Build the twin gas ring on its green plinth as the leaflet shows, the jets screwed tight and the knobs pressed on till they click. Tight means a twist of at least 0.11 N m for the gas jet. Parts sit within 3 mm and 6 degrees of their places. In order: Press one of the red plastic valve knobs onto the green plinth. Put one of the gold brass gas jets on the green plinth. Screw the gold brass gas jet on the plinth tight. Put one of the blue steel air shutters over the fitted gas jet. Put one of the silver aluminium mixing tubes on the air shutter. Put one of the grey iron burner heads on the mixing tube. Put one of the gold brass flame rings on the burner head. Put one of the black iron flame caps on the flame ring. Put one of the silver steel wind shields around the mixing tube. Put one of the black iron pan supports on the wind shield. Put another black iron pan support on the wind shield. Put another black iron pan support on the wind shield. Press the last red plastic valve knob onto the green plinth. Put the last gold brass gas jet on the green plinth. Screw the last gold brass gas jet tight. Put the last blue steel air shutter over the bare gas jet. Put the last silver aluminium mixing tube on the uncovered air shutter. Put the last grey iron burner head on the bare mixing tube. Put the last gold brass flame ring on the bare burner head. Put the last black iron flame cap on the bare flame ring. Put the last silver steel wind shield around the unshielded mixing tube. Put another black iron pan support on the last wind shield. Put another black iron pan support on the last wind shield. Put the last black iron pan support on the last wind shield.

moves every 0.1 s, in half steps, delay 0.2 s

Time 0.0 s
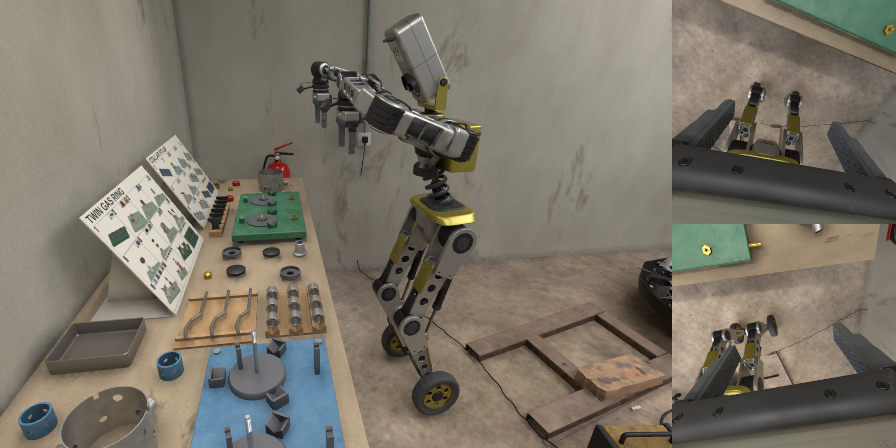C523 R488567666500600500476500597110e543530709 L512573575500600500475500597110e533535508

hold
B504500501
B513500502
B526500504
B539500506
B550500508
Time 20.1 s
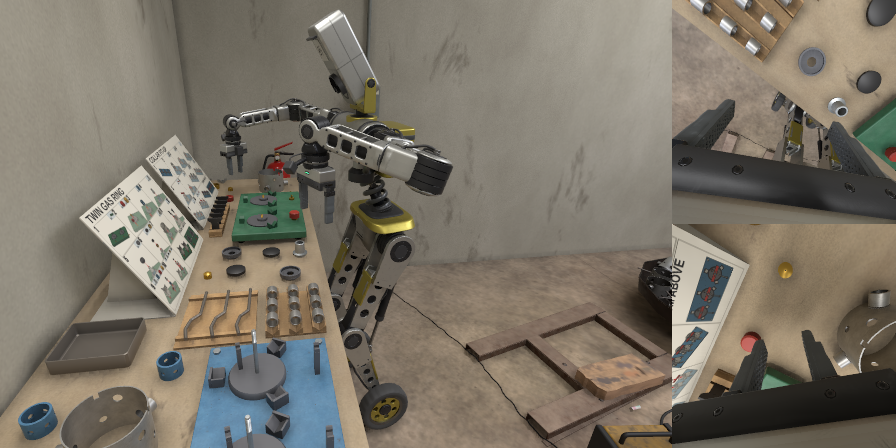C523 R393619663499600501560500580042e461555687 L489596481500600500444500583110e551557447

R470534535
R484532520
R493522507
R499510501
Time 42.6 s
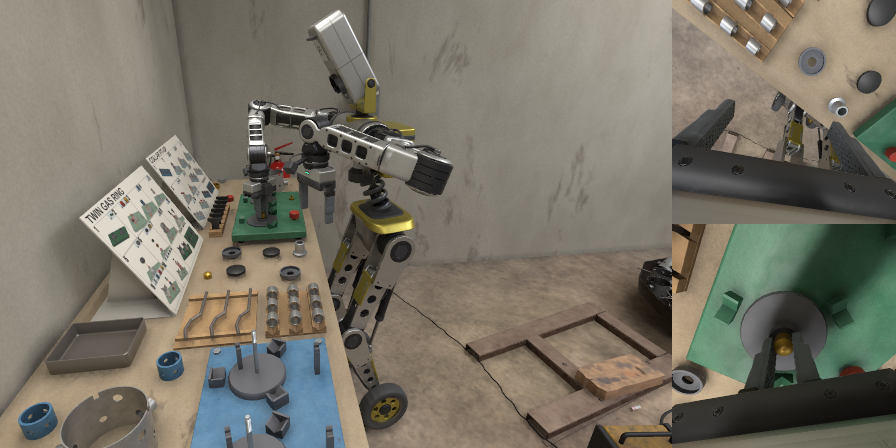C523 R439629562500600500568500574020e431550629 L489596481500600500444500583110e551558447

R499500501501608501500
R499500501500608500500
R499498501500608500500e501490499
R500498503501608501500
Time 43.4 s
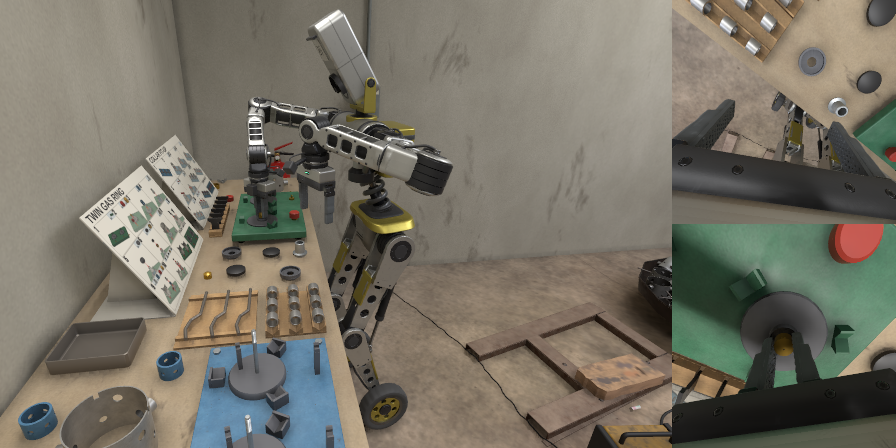C523 R439629562500600500572500430020e431548628 L489596481500600500444500583110e551557447

R501498501501606501500
R501498501501608501500
R501498501500608500500
R501498501500608500500e503488494
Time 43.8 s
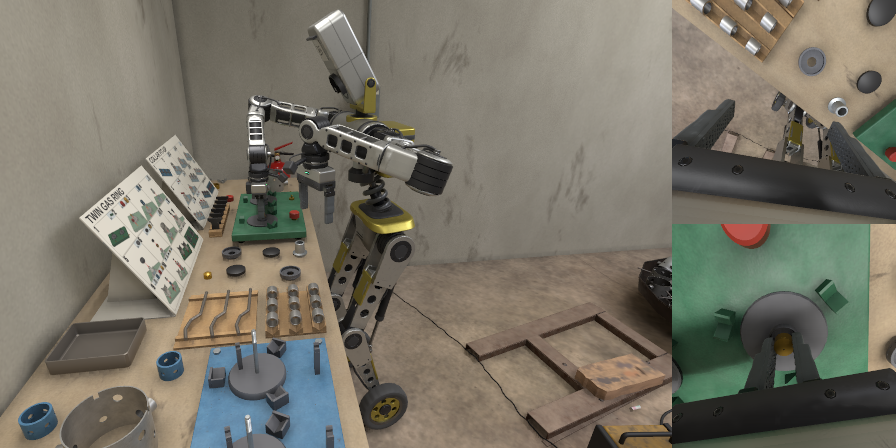C523 R439629562500600500511500401020e431546628 L489596481500600500444500583110e551557447

R500498500501608499500
R500498500500604500500
R500498500500578500500
R500498500501546499514
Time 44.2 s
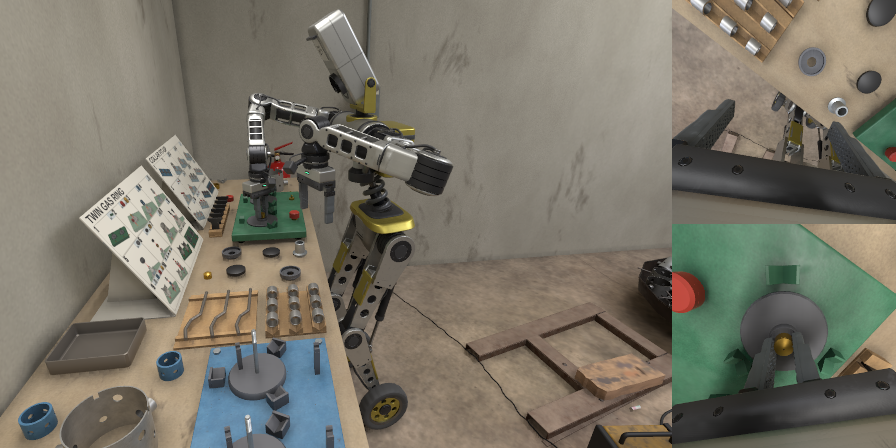C523 R439630562500600500429500430020e432544627 L489596481500600500444500583110e551557447

R500498500500520500512
R500500500500500500500
R500500500500456500500
R500500500500414500500
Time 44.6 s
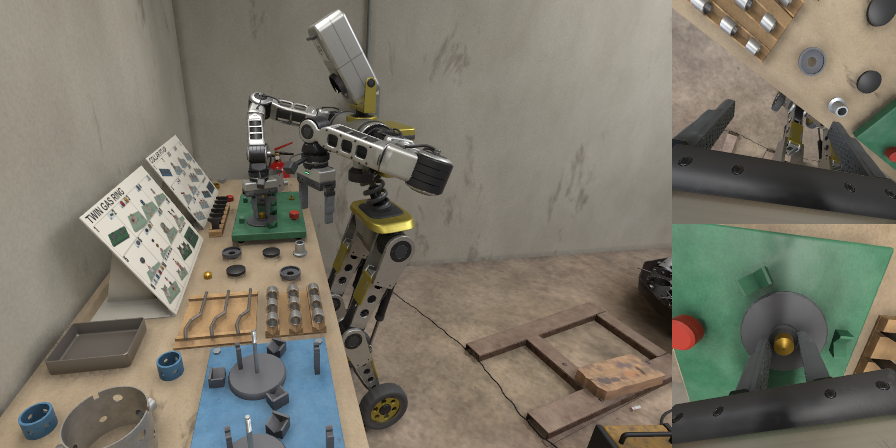C523 R439629562500600500411500454032e432544627 L489596481500600500444500583110e551557447

R500500500500396500500e499504504
R501502501500394500500
R500500500500392500500
R500500500500392500500
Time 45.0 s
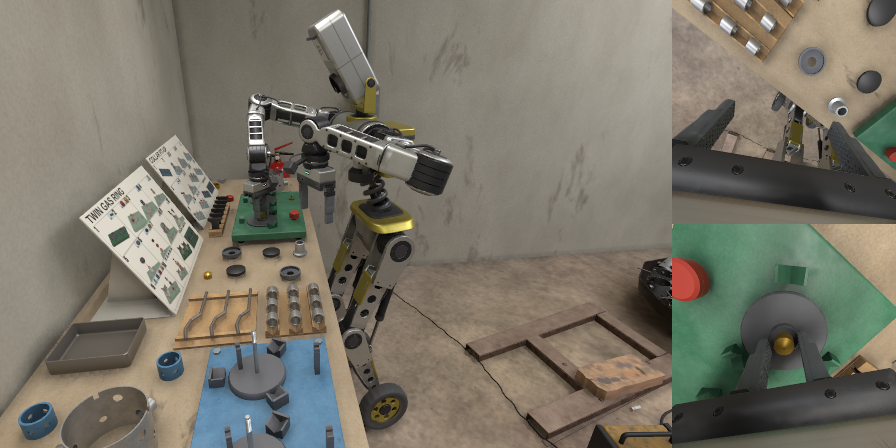C523 R439629562500600500453500412032e432545627 L489596481500600500444500583110e551557447

R500500500500392500500
R500500500500392500500e500502500
R500500500500392500500
R500500500500392500500
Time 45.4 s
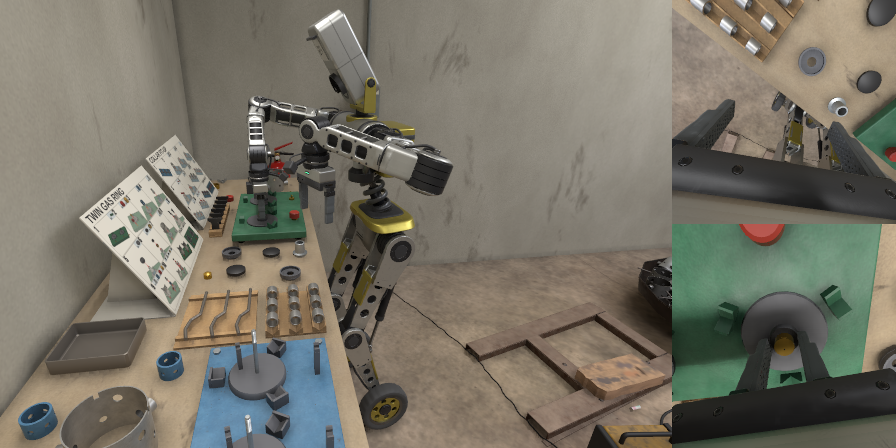C523 R439629562500600500531500405032e431547628 L489596481500600500444500583110e551557447

R500500500501392499500
R500500500501392499500
R500500500499392499500e500502500
R500500500499392499500
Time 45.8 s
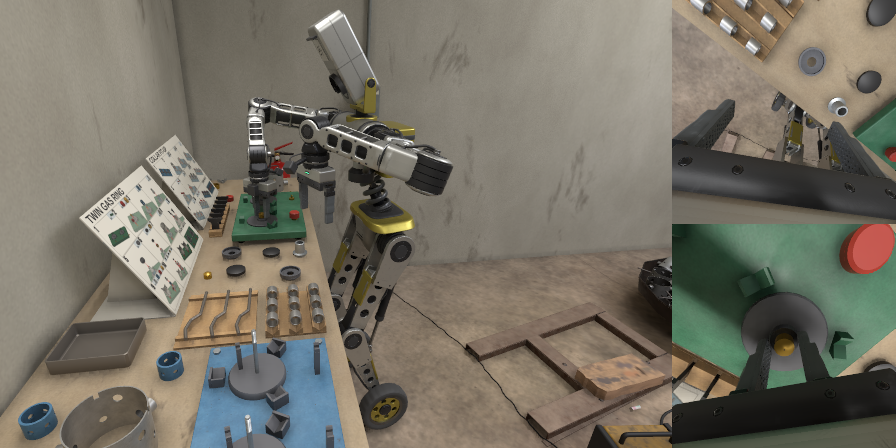C523 R439629562500600501585500447032e431548628 L489596481500600500444500583110e551557447

R500500500500392500500
R500500500500392500500
R500500500500392500500
R500500500500392500500
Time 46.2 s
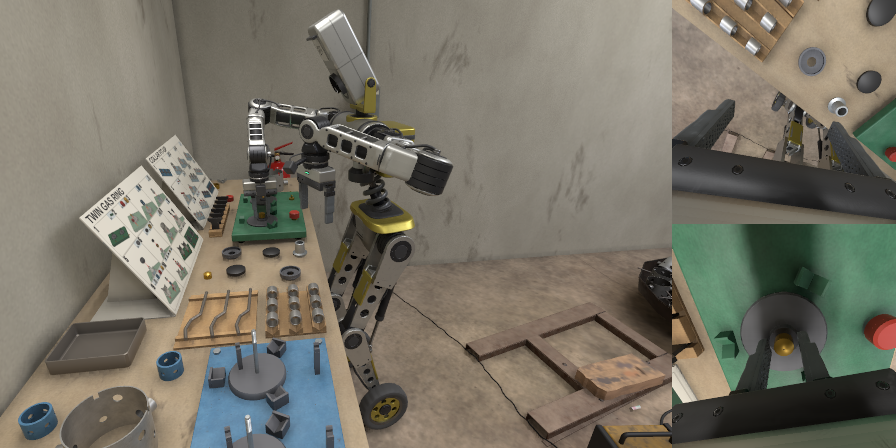C523 R439629562500600501594500534032e431549629 L489596481500600500444500583110e551557447

R500500500501392499500e500498500
R500500500500394497500
R500500500499394499500
R500500500500392500500
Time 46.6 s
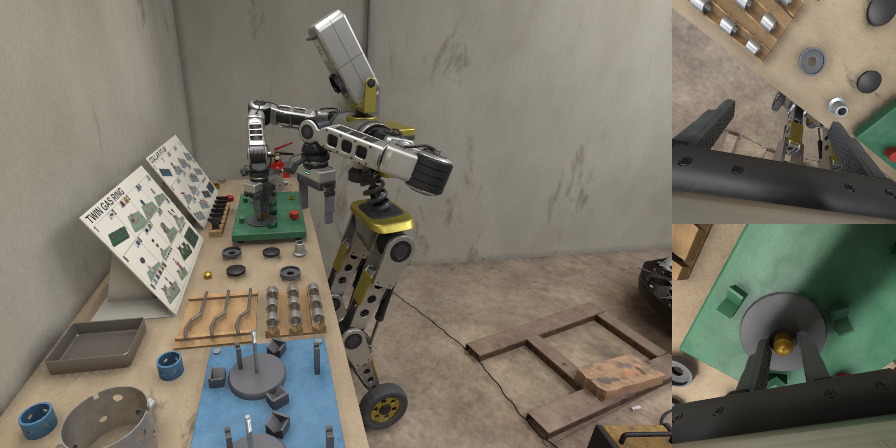C523 R439629562500600501541499591032e431550629 L489596481500600500444500583110e551557447

R500500500500392500500
R500500500500392500500e500500500
R500500500500392500500
R500500500500392500500
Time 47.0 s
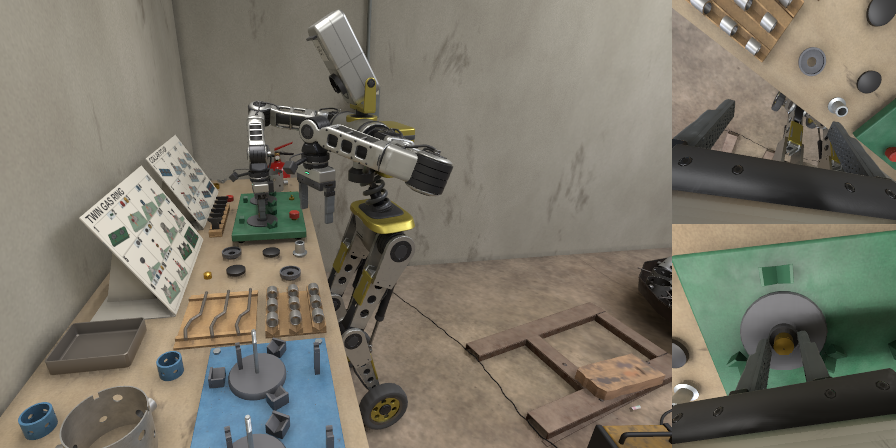C523 R439629562500600500464500593032e431551629 L489596481500600500444500583110e551557447

R500500500501392499500
R500500500501398499500
R500502500500424500500e500498500
R500502500500454500500
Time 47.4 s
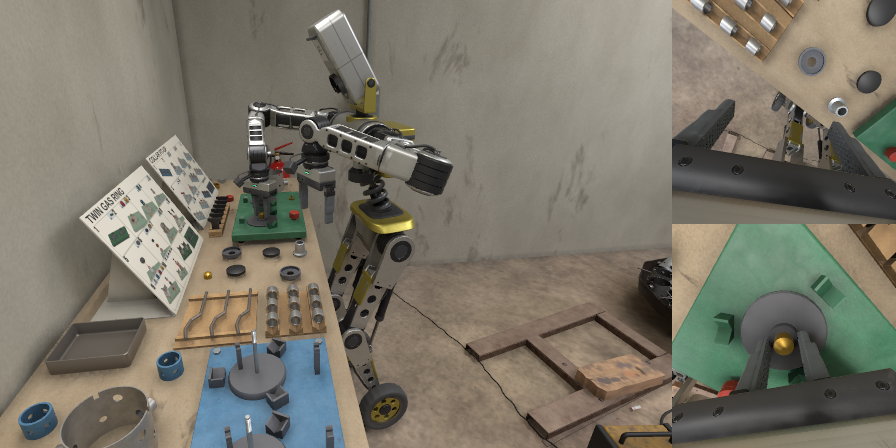C523 R439629562500600501408500539032e430552630 L489596481500600500444500583110e551557447

R500500500500478500500
hold
hold
R500500500500500500468
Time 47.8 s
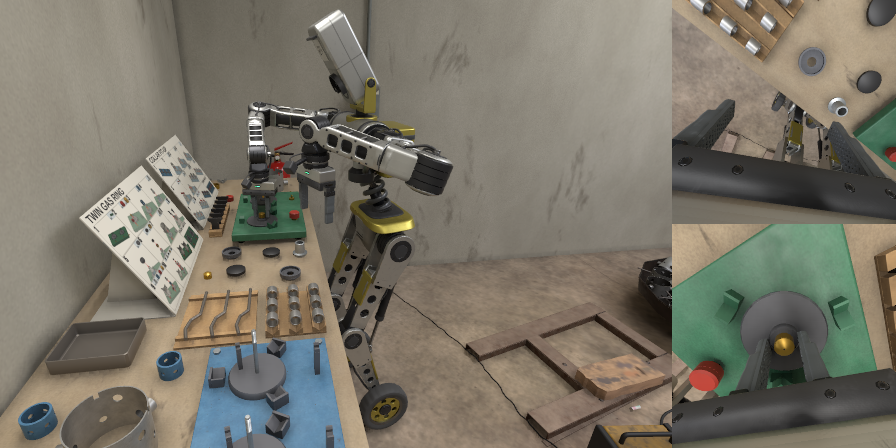C523 R439629562500600501400500509032e430552629 L489596481500600500444500583110e551557447

hold
hold
hold
R500500500500508500500
R500500500500542500500
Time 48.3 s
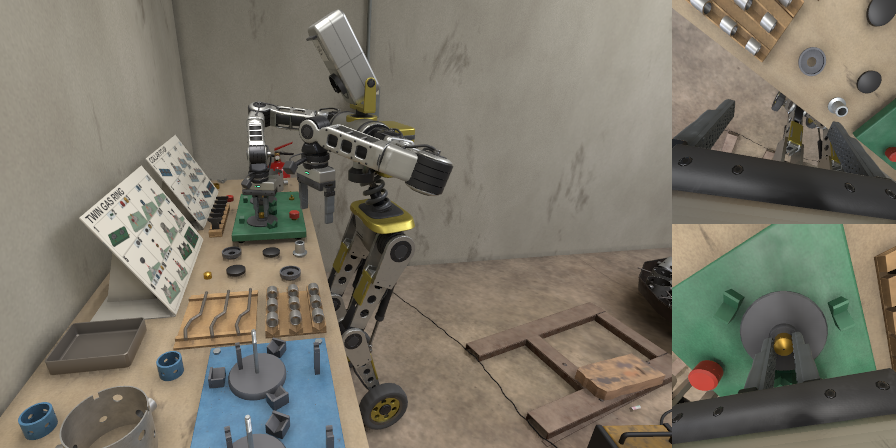C523 R439629562500600501400500509020e430552629 L489596481500600500444500583110e551557447

R500500500500580500500
R500500500500600500500
R500500500500604500500e501492496
R500500500501604501500
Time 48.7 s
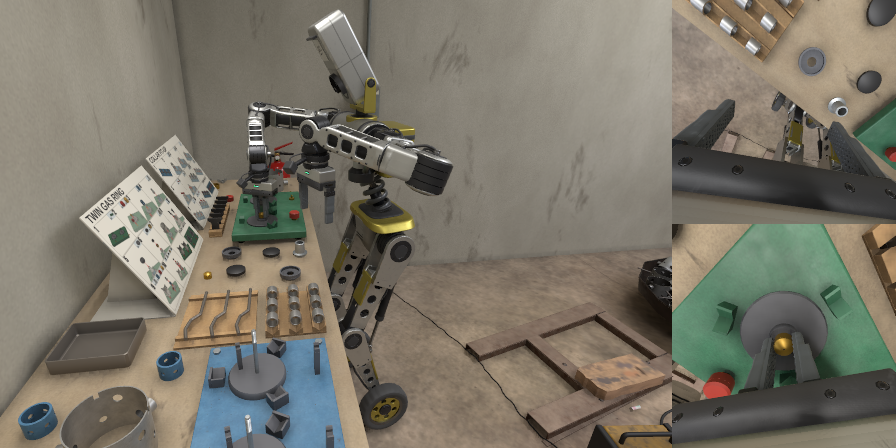C523 R439629562500600501408500538020e430552630 L489596481500600500444500583110e551557447

R500500500501604501500
R500500500500602500500
R500500500501602501500
R499500501501604501500
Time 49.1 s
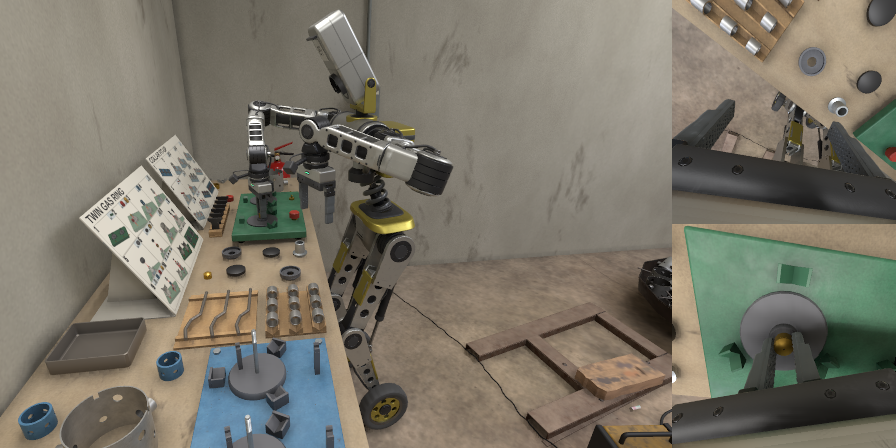C523 R439629562501600501460500592020e431551629 L489596481500600500444500583110e551558447

R499500501501604501500e501492496
R499500501501604501500
R499500501501604501500
R499500501501604501500
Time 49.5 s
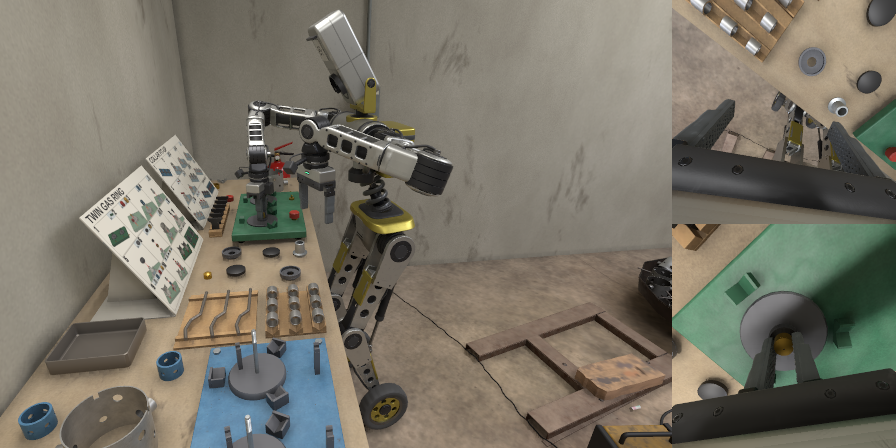C523 R439630562501600501535499594020e431551629 L489596481500600500444500583110e551558447

R499500501501602501500
R499500501501602501500e501490496
R499500501501604501500
R499500501501604501500
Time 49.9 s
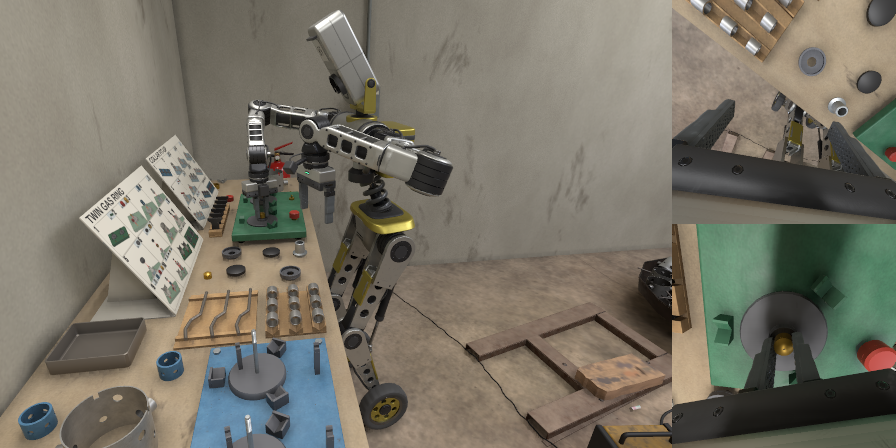C523 R439630562501600500590499543020e431550629 L489596481500600500444500583110e551558447

R500500503501604501500
R500500503501604501500
R500500503501604501500e501488496
R501500501501604501500
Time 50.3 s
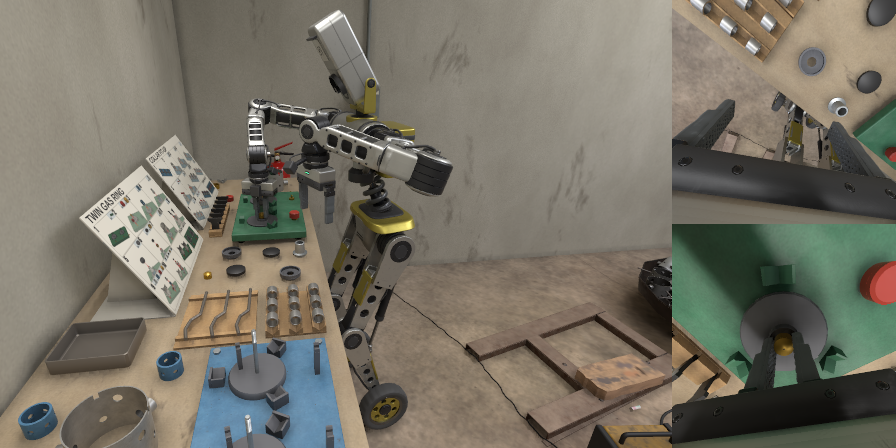C523 R439630562501600500595500469020e431549629 L489596481500600500444500583110e551558447

R500500500500604500500
R499500499500606500500
R499500501500606500500
R499500501501604501500e503488494
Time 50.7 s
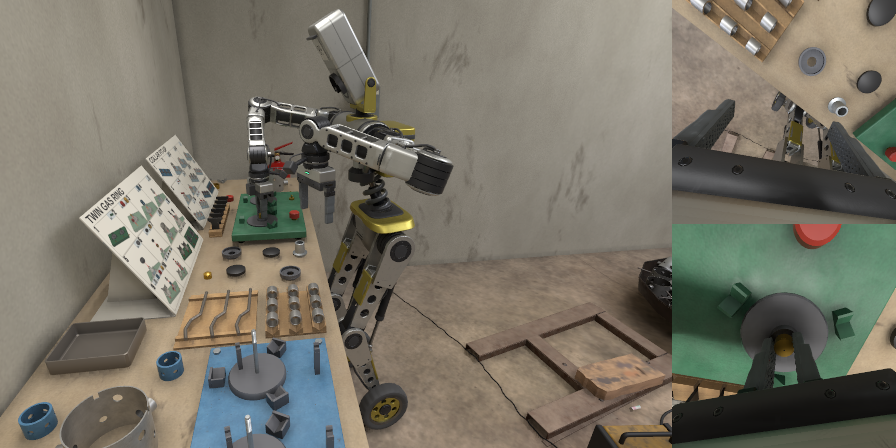C523 R439630562500600500548500412021e431548628 L489596481500600500444500583110e551557447

R500500500501600501500
R500500500501576501500
R500500500500548500500
R500500500500524500500
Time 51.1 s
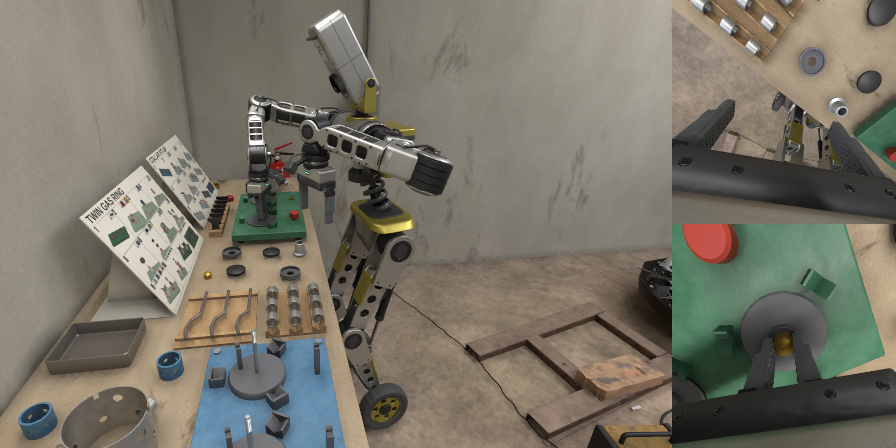C523 R439630562500600500475500403021e431546627 L489596481500600500444500583110e551558447

hold
hold
R500500500500500500514
R500500500500500500512
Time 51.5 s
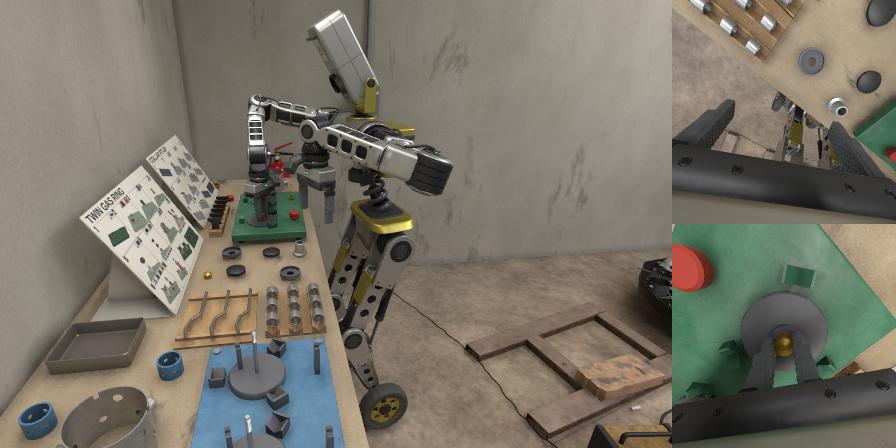C523 R439630562500600500454500411021e431546627 L489596481500600500444500583110e551557447

hold
hold
hold
hold
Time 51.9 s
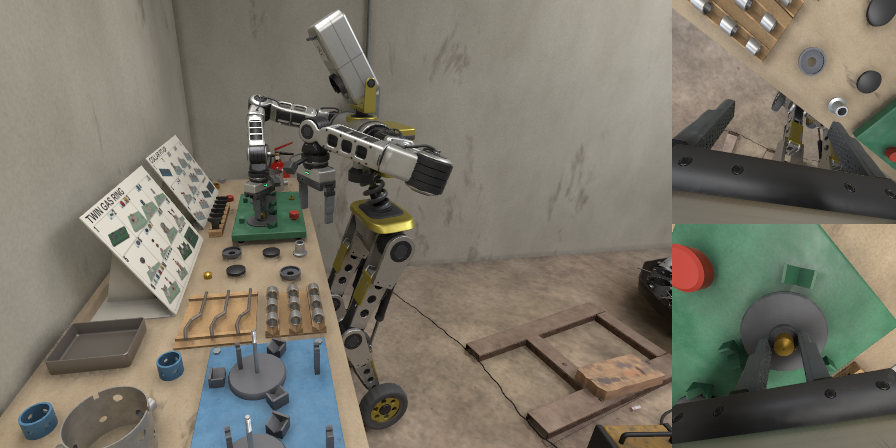C523 R439630562500600500454500411033e431546627 L489596481500600500444500583110e551557447

R500484500
R499466504
R491452521500496500500
R480450544501492501500
R467456570501486501500
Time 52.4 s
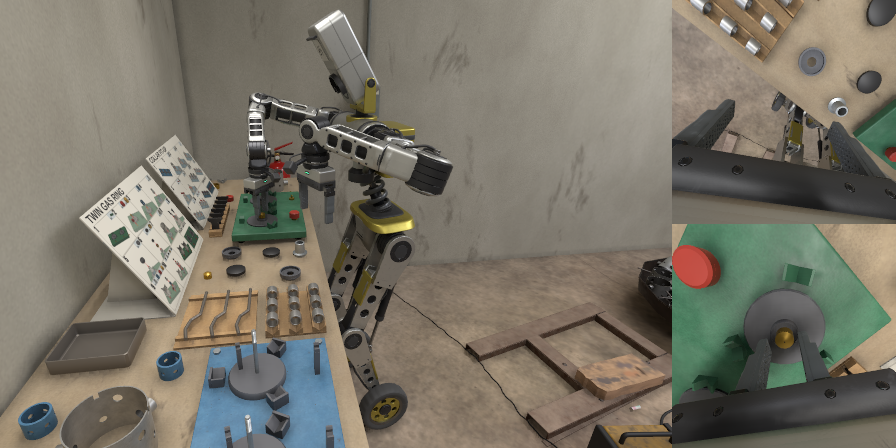C523 R438625562500600500454500411033e432544628 L489596481500600500444500583110e551557447

R457464589502478504530
R452474598502474504500e528492598
R452478600502472504500e535494597
R452480600502472504500e539506592
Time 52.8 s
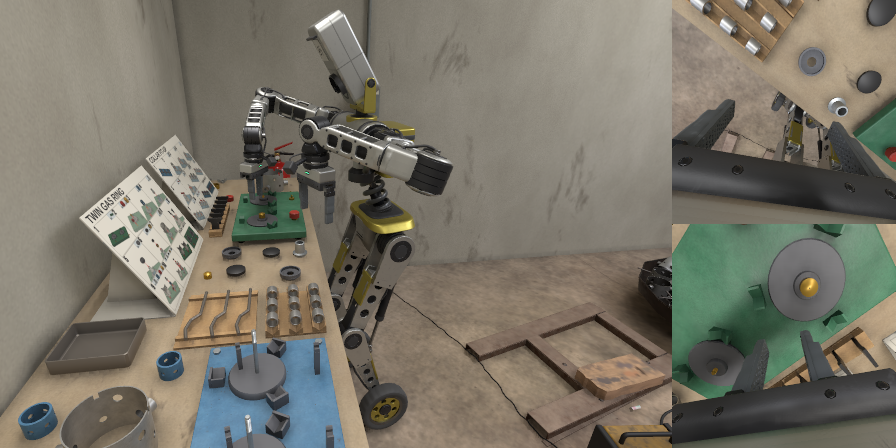C523 R432617576498600501463500407038e435540644 L489596481500600500444500583110e551557447

R452482600503472506500e542514587
R450484599503472506500e545518581
R450482599503472506500e549520576
R450482599500472506500e550522567
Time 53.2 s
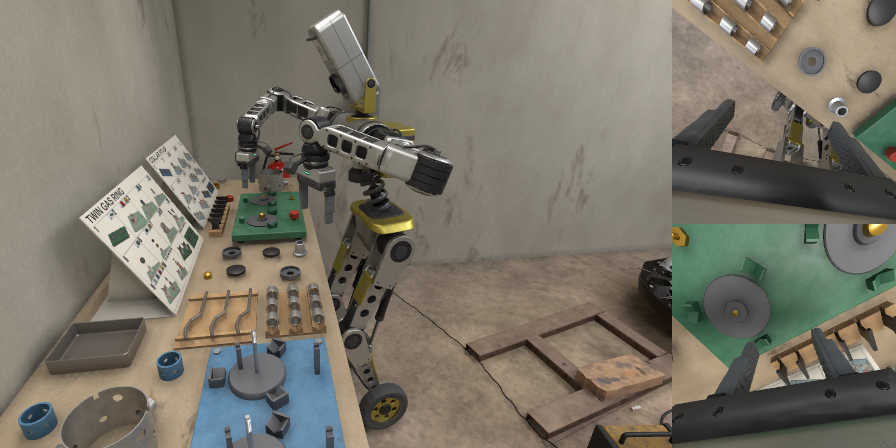C523 R420612600494600501486500401063e444541665 L489596481500600500444500583110e551558447

R450484599500470506500
R452484600500470506500
R452486598500472506500
R453488596500472506500
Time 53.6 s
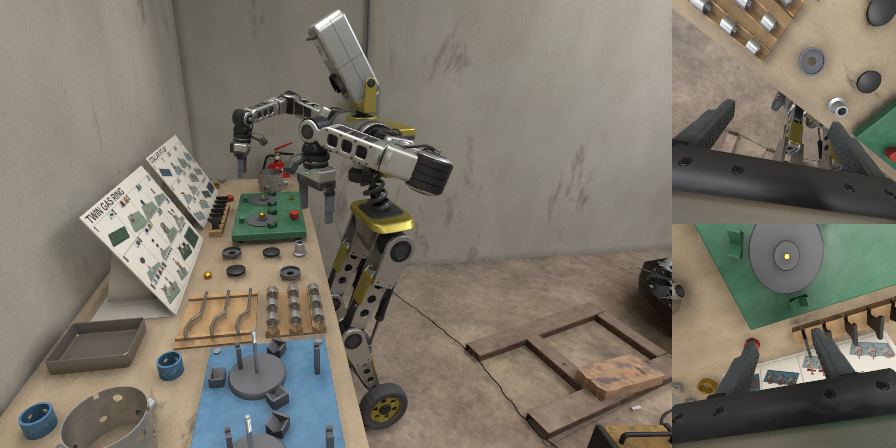C523 R410608621490599499508500400063e455546680 L489596481500600500444500583110e551557447

R454492592502474504500
R460498580502480504500
R468504566500486503500
R477510544500492503500
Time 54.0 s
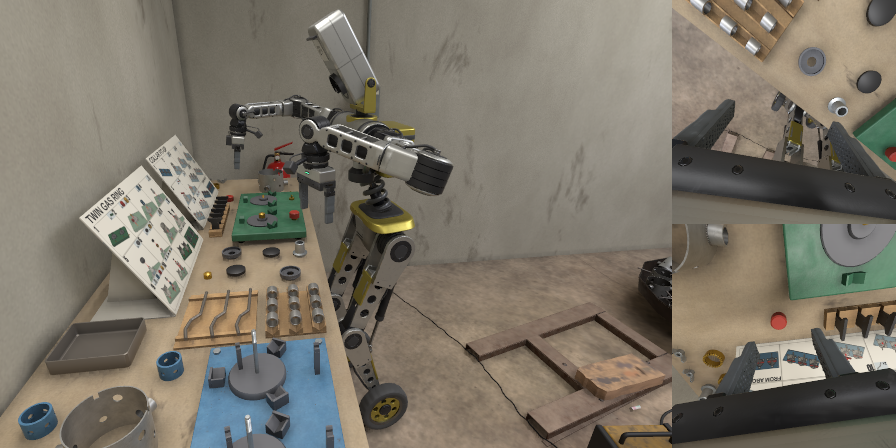C523 R400606642487599496526500404063e463552688 L489596481500600500444500583110e551557447

R485516527
R493512513500498500500
hold
hold
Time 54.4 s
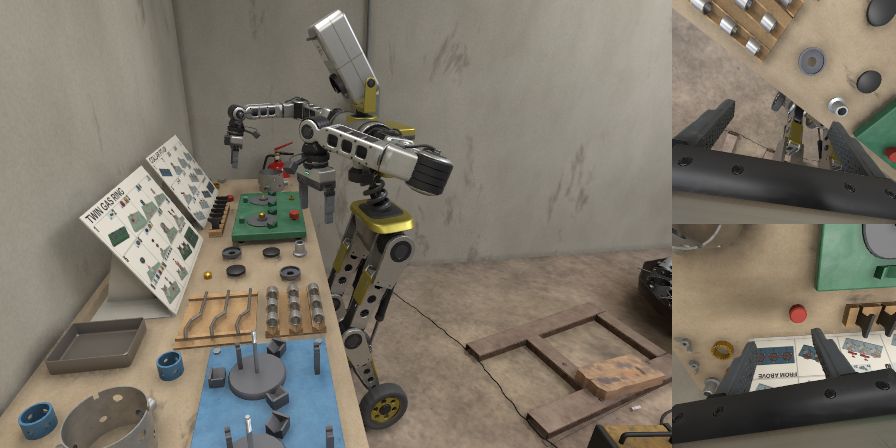C523 R396608651486599495531500405063e465554690 L489596481500600500444500583110e551557447

hold
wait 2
B498500504
B495500512
B491500521
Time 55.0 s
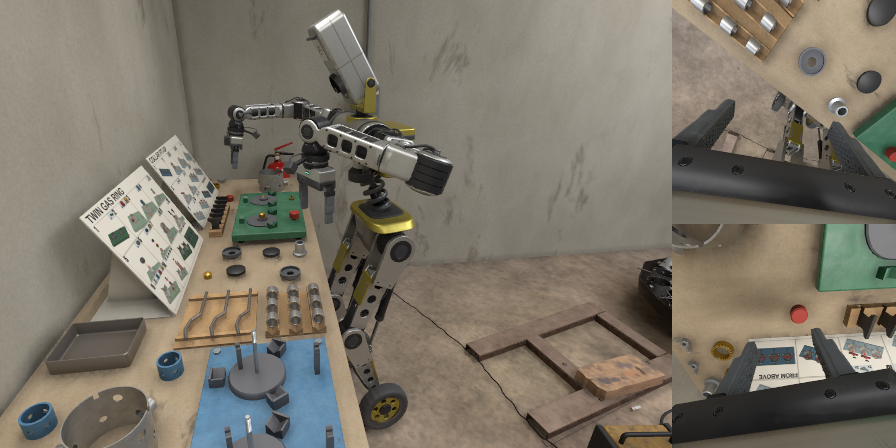C523 R396608651486599495532500405063e466554690 L489596481500600500444500583110e551557447

R501500499 B488500529
B484499536
L503500500 B481499544
R500498500 B478499551
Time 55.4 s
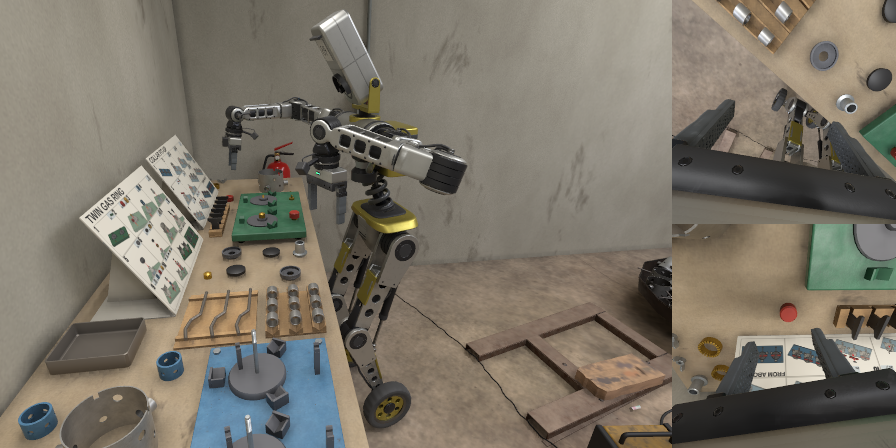C523 R395608644487599494537500407063e462554687 L498596480500600500440500580110e561557450

R501498499 B476499558
R500500497 B473498564
B471498569
B469498573
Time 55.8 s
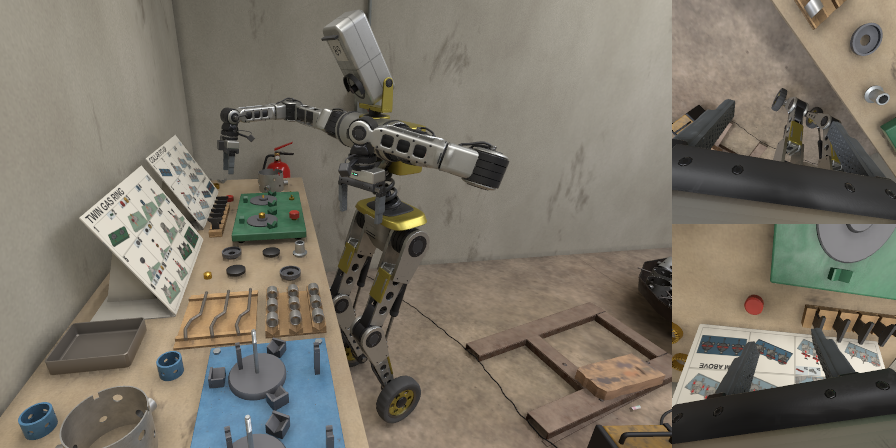C523 R395608626488599493551500414063e455554678 L521596479500600500428500570110e589557459

L501500499 B467498577
B466498580
R500498500 B465497582
B465497583
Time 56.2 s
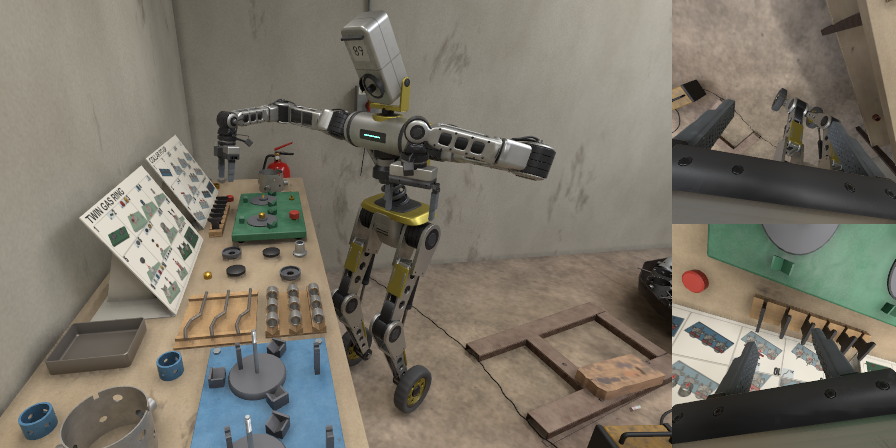C523 R400609600490599490568500427063e447554664 L555596484500600500415500553110e625558479

R500500500 B465497584
B465497583
B465497581
B467498579
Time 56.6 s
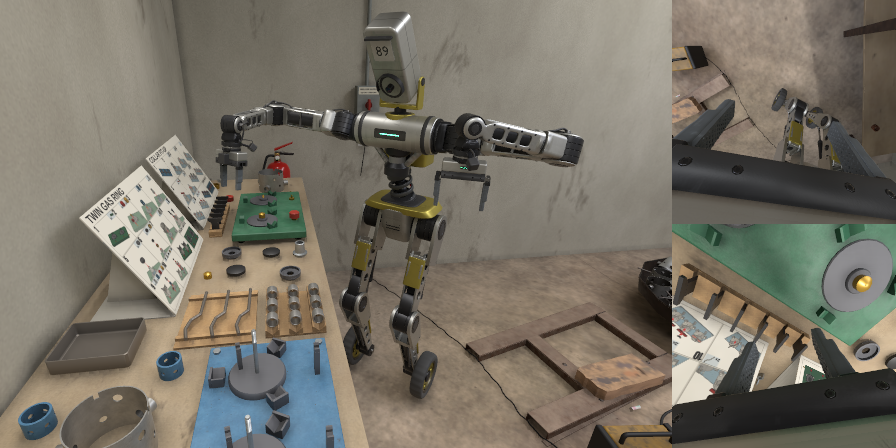C523 R412608572492599488584500446063e442554647 L591596499500600500405500530110e661558511

B468498576
B470498572
B472498567
R499500501 B474499562
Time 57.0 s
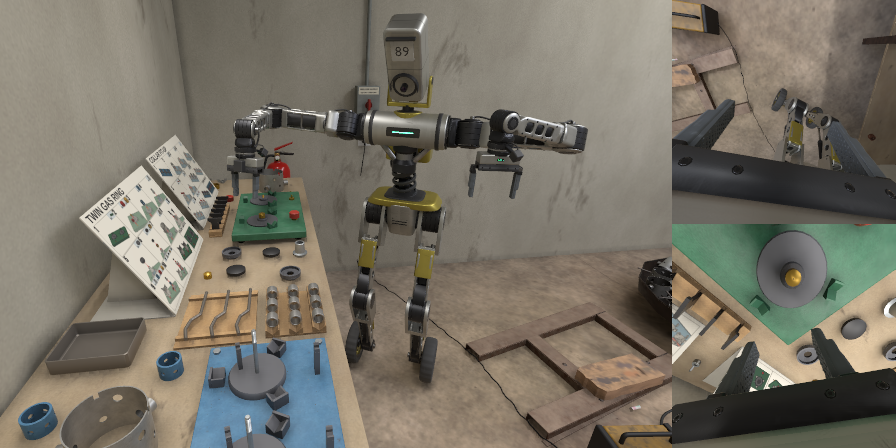C523 R430608550495599486594500467063e442554629 L622596521500600500400500507110e686558550

B476499555
B479499548
L497500500 B483499541
R497502500 B486500534
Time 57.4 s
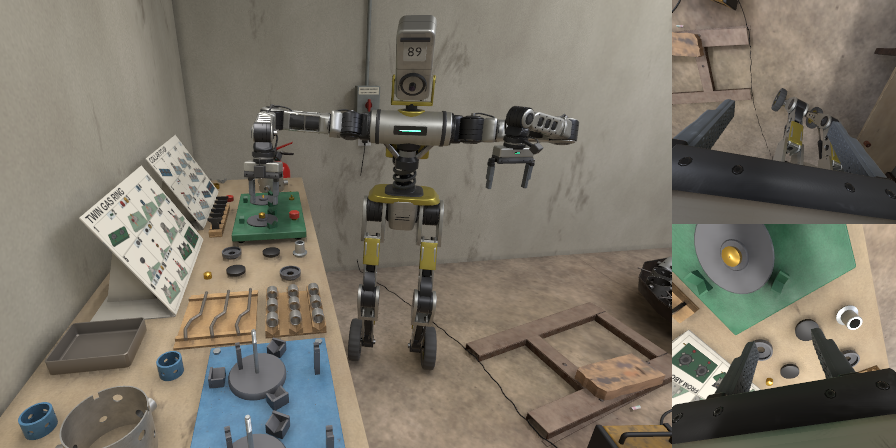C523 R448608536498599486599500486063e444554616 L641596543500600500401500488110e699558583

B489500526
R499500501 B493500517
R497500503 L499500499 B496500509
B501500502
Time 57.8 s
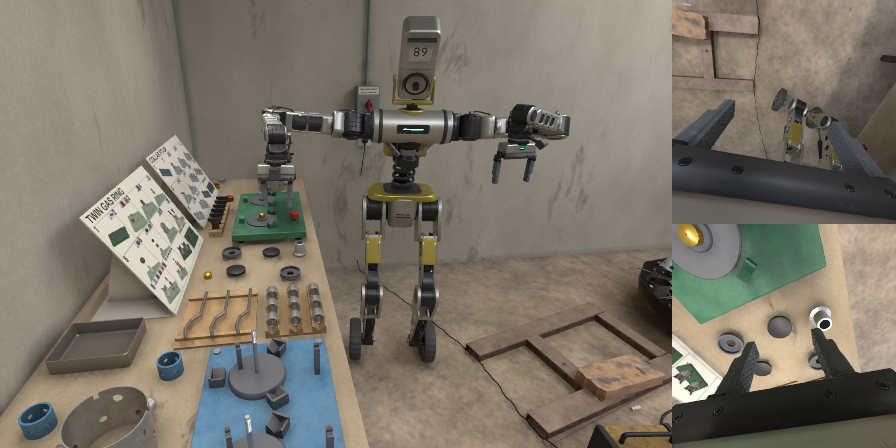C523 R458608529499599485600500496063e447554609 L650596557500600500403500477110e703557603

B506500499
B512500498
L500500497 B518500498
B525500497
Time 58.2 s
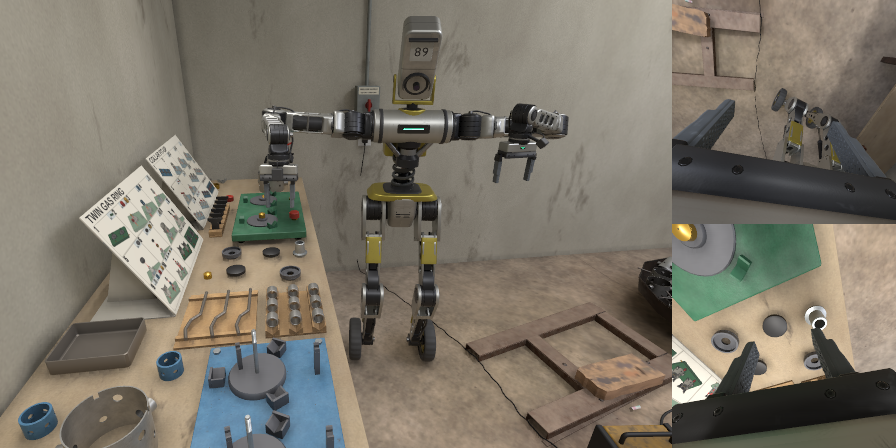C523 R460608528500599485600500497063e447554607 L651596558500600499403500476110e704557604

B531500496
B536500495
B541500494
B546499494
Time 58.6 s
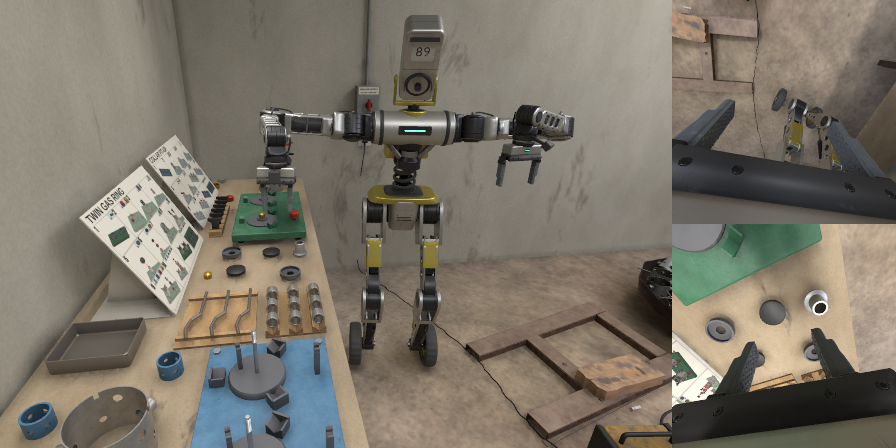C523 R458608519500599485600500497063e446554598 L650596547500600500403500477110e703557593

B551499493
B555500493
B559500492
R501500499 B562500492
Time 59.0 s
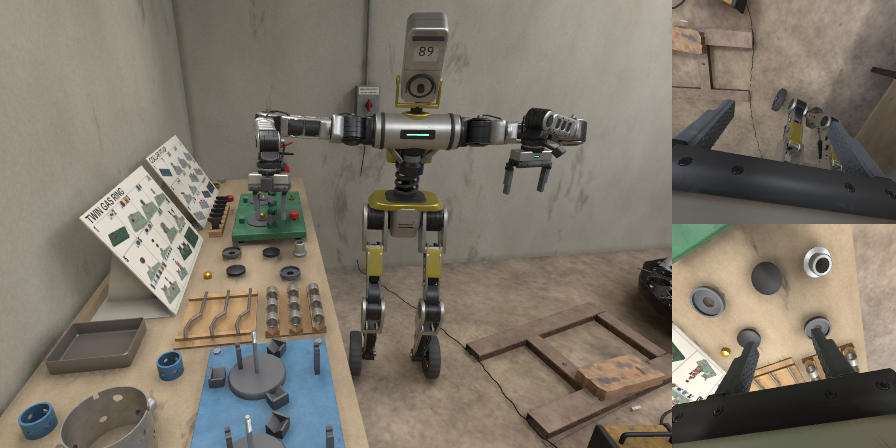C523 R455608502499599485600500495063e445554581 L647596526500600500402500479110e701557571

B566499491
B569499491
B571499490
B572500490
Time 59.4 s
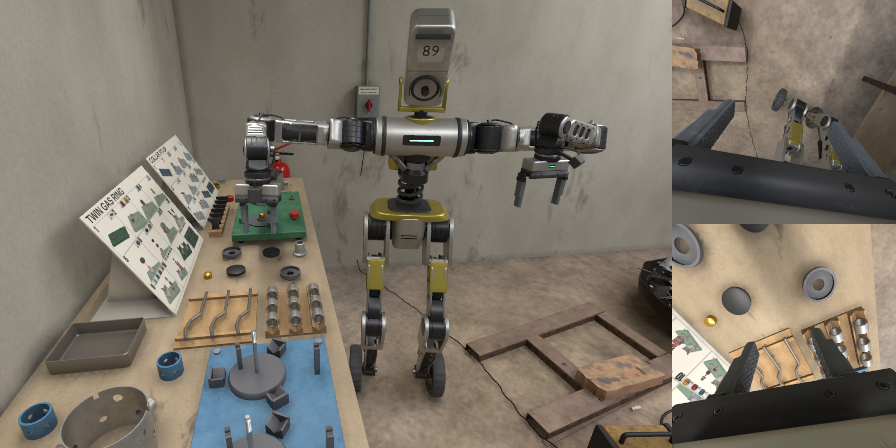C523 R451608478499599485600500492063e442554558 L644596498500600500402500481110e699557541

B573500490
B574499490
L500500500 B575499490
B574499490
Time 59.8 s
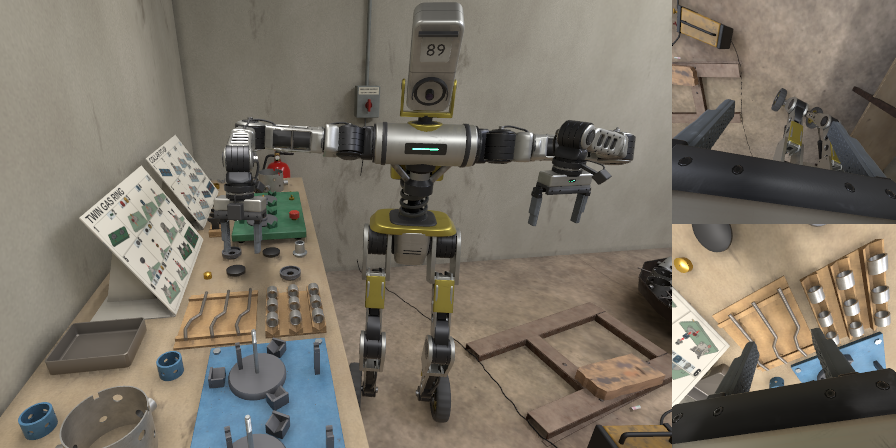C523 R445608451499599485599500489063e439554531 L638596465500600500401500484110e695557506

B573499490
B572499490
B570500491
B567500491
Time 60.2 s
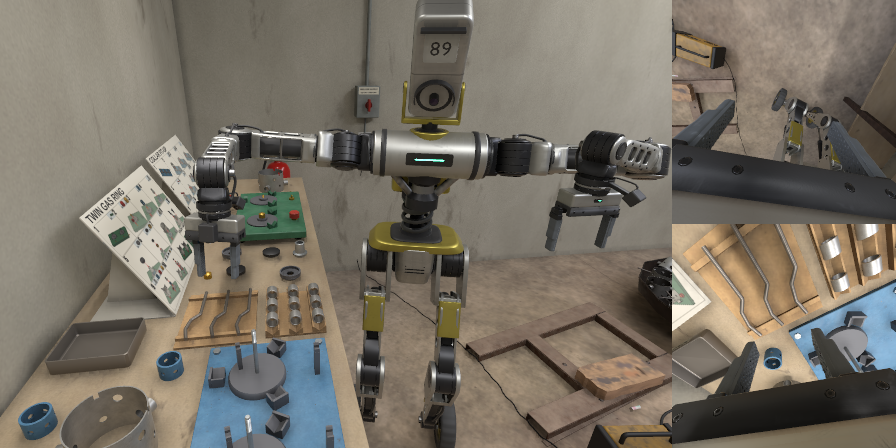C523 R438608423498599486599500486063e434554503 L631596431500600500401500487110e689557471

B565500491
B562499491
B558499492
B553499493
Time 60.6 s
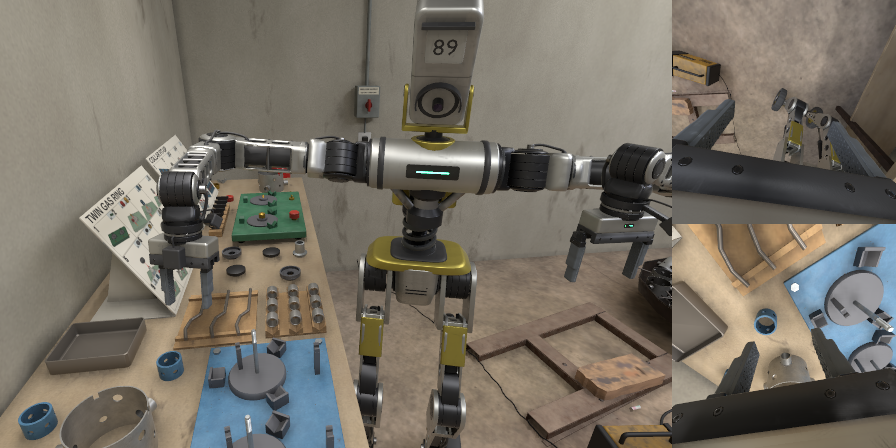C523 R431608397498599486599500484063e430554477 L625596400500600500401500490110e684557438

B549500494
B544500494
B539500495
B533500495
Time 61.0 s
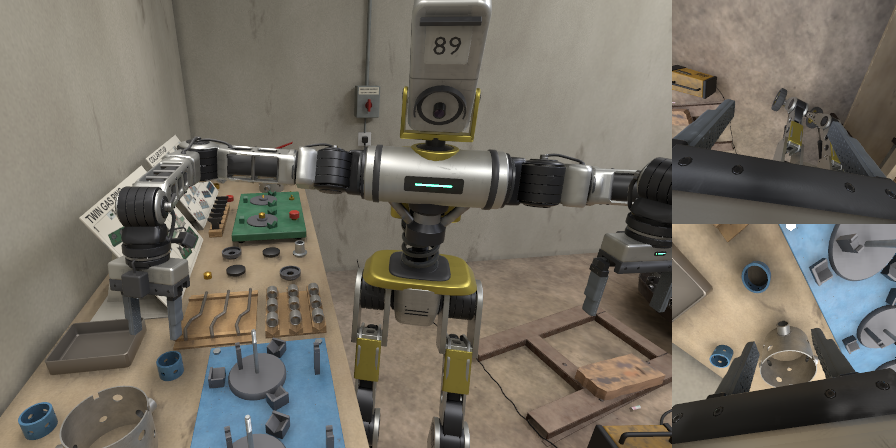C523 R425608377497599486598500481063e425554457 L618596376500600500400500492110e678557413

B528500496
B522500497
B516500498
B510500499
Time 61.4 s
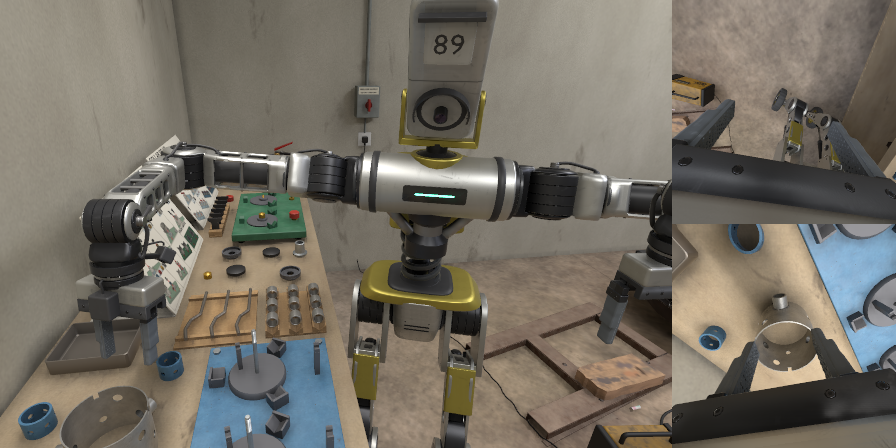C523 R421609365497599486598500480063e422554444 L615596361500600500400500493110e675557396

hold
hold
hold
hold
